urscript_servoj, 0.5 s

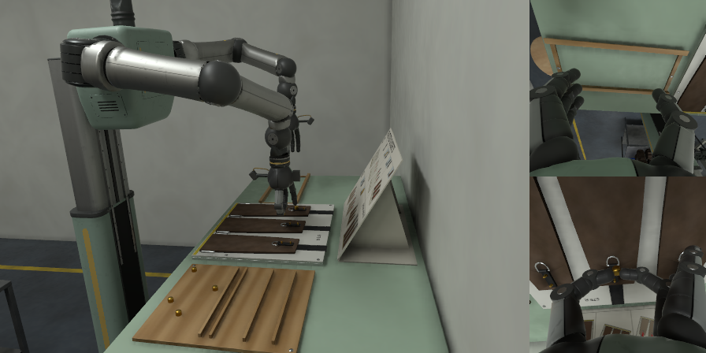R joints 81 11 -106 86 -71 -8 76, 492 -8 50, 0 2 -100, 1 100 2, 6, tips 0 -14 129, 23 94 137, 0 10 131, -23 87 140. L joints 102 68 -116 110 -74 0 -140, 456 391 145, 0 -1 -100, -1 -100 1, 105, tips 0 62 145, 23 -60 147, 0 -61 146, -23 -61 146. Torso joints 859. Base. Camera 718 -1165 505, -22 94 -28, 98 21 -6
servoj([1.4136, 0.1889, -1.8492, 1.5039, -1.2306, -0.1328, 1.3267]) # right
rq_move(242) # right
set_thumb([0.000, -0.014, 0.129]) # right
set_index([0.023, 0.094, 0.137]) # right
set_middle([0.000, 0.010, 0.131]) # right
set_ring([-0.023, 0.087, 0.140]) # right
servoj([1.7817, 1.1796, -2.0328, 1.9112, -1.2849, -0.0053, -2.4396]) # left
rq_move(42) # left
set_thumb([0.000, 0.062, 0.145]) # left
set_index([0.023, -0.060, 0.147]) # left
set_middle([0.000, -0.061, 0.146]) # left
set_ring([-0.023, -0.061, 0.146]) # left
set_torso([0.859])
set_base([0.000, 0.000, 0.0000])

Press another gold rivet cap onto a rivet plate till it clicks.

servoj([1.3941, -0.1797, -1.8637, 0.9854, -1.2306, -0.0020, 1.2036]) # right
rq_move(255) # right
set_thumb([0.000, -0.012, 0.127]) # right
set_middle([0.000, 0.006, 0.129]) # right
set_ring([-0.023, 0.087, 0.141]) # right
servoj([1.7837, 1.1794, -2.0317, 1.9136, -1.2873, -0.0044, -2.4371]) # left
set_thumb([0.000, 0.063, 0.145]) # left
set_index([0.023, -0.061, 0.147]) # left
set_torso([0.858])
